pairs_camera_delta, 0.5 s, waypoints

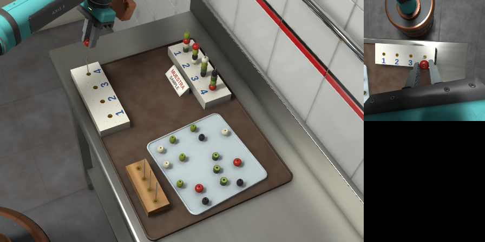R -268 -233 1383, -32 75 58, -68 -61 42, 22. Camera 1132, 5 -61 -79

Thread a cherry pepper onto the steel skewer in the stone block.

position x=-10 y=+12 z=-4 rotation rx=+0.1 ry=+0.0 rz=+0.0 grip=-1
